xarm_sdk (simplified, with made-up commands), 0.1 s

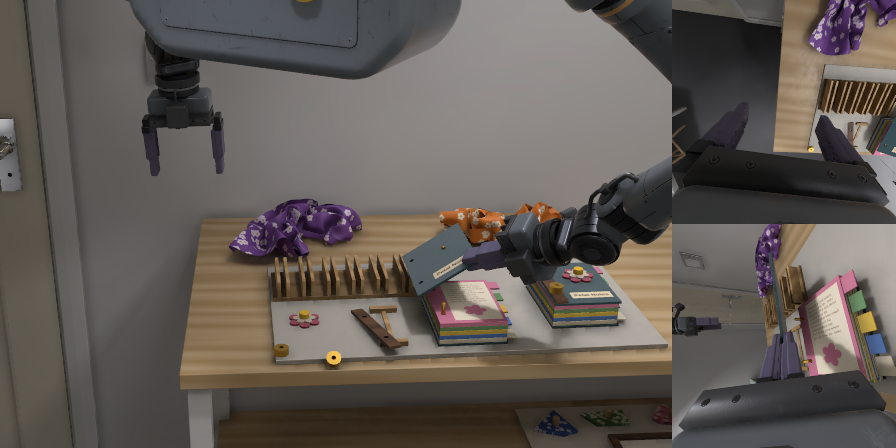R 412 -65 125, 13 90 -43, 30 -45 -84, 3. L 318 396 227, 7 -2 -100, 46 -89 5, 94. Base. Camera -886 -515 731, 82 43 -38, 47 -88 1
right.set_servo_cartesian([412.5, -65.3, 125.4, -116.7, -18.9, 0.8])
right.set_gripper_position(26)
left.set_servo_cartesian([318.0, 396.3, 226.6, 177.1, -2.9, 27.6])
left.set_gripper_position(850)
base.move(0.0, 0.0, 0.0)

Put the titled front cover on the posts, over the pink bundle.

right.set_servo_cartesian([404.3, -93.1, 108.0, -103.3, -10.3, -2.6])
right.set_gripper_position(0)
left.set_servo_cartesian([318.1, 396.6, 226.7, 177.1, -2.9, 27.6])
base.move(-0.1, 0.2, 0.0)
